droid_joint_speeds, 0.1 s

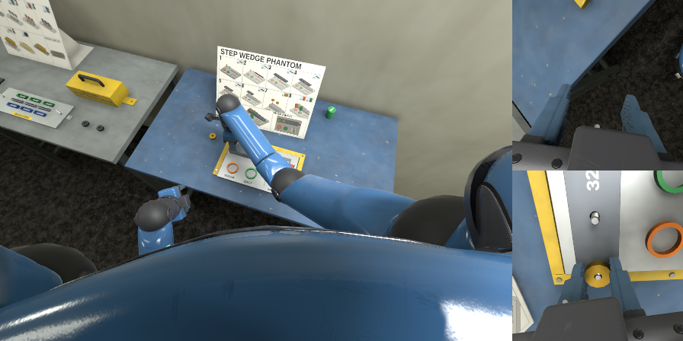R joints -27 30 67 0 -97 134, 556 26 68, 0 0 -100, -96 29 0, 28. L joints 0 -34 141 0 -79 -83, 329 215 123, 47 0 -88, -88 -13 -47, 61. Torso joints 768. Base. Head -7 66. Camera 90 -8 821, 41 -5 -91, -12 -99 0

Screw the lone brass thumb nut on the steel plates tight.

[0.02, 0.00, 0.00, 0.00, 0.01, 1.91, 0.83, -0.02, 0.01, 0.00, -0.01, 0.00, 0.02, 0.35, 0.000, 0.000, 0.000, 0.00, 0.00, 0.00]
